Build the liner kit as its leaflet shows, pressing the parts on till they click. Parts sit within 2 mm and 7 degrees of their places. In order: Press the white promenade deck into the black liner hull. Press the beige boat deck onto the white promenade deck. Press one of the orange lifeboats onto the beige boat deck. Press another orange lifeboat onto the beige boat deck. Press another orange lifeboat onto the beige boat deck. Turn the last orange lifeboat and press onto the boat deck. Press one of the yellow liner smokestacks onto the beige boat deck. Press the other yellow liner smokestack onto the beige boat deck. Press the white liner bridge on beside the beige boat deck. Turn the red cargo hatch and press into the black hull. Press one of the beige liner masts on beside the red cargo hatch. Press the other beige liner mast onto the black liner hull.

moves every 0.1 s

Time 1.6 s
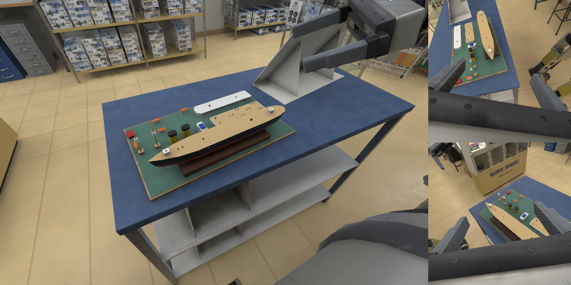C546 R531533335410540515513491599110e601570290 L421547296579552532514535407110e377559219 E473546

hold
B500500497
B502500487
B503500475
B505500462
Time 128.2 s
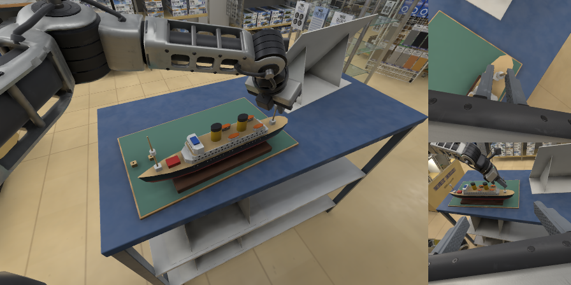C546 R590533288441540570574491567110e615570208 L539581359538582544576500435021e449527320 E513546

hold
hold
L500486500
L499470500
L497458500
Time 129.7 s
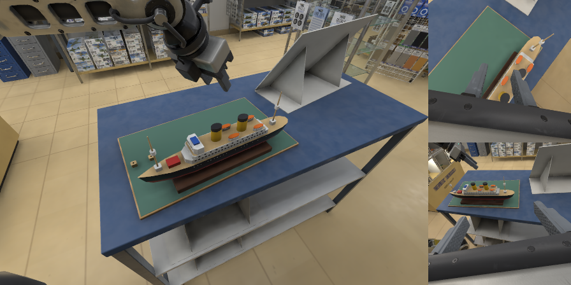C546 R590533288441540570574491567110e615570208 L496559350535582546580499440041e407517309 E513546

L449502490500497501500e457507472
L449503490
L450505490499498500500
L451508490499497500500
L453510490500497501500
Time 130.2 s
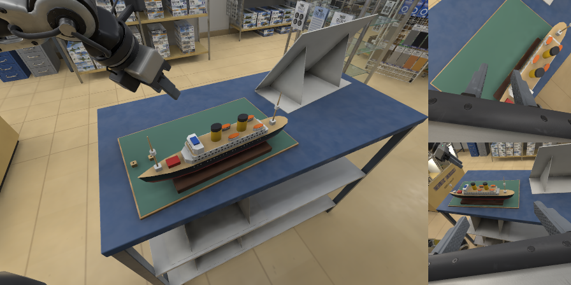C546 R590533288441540570574491567110e615570208 L469561345533582547583499444041e384523291 E513546

L463514492
L475517495
L487512498
hold
L500501500
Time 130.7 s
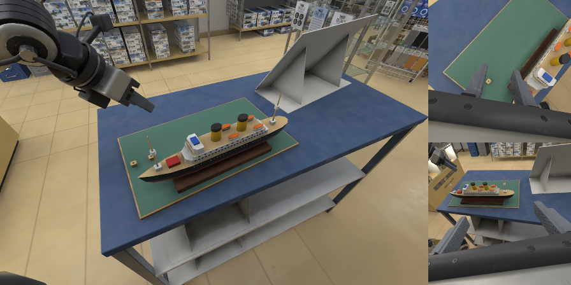C546 R590533288441540570574491567110e615570208 L457567342531582548584500445041e377529280 E513546

hold
hold
hold
hold
hold
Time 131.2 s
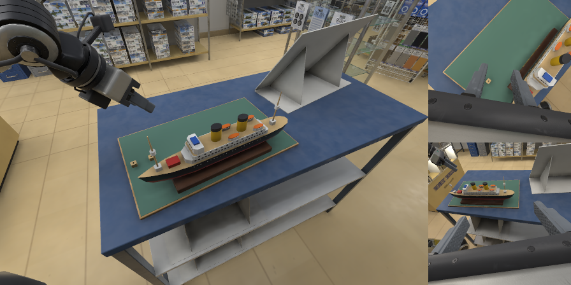C546 R590533288441540570574491567110e615570208 L457567342531582548584500445041e377529281 E513546

hold
hold
hold
hold
hold
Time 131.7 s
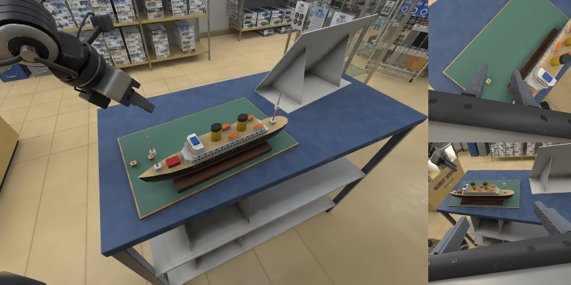C546 R590533288441540570574491567110e615570208 L457567342531582548584500445041e377529281 E513546

done
